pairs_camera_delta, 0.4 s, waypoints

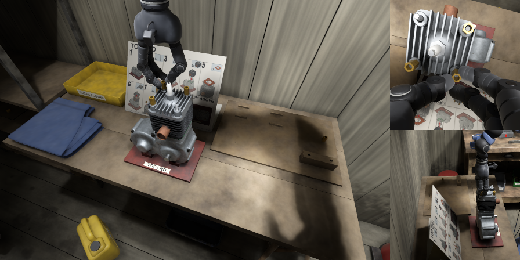R -86 -144 544, -1 68 73, -98 -14 12, 0, tips 0 -12 175, 15 14 178, -15 2 174. Base. Camera 606, 0 -68 -74

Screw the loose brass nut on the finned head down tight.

position x=+3 y=+2 z=-2 rotation rx=+0.0 ry=+22.7 rz=+24.6 thumb thumb_x=+0 thumb_y=-1 thumb_z=+0 index index_x=+0 index_y=+1 index_z=+0 middle middle_x=+0 middle_y=+1 middle_z=+0 | base forward=+0 left=+0 turn_left=+0.0
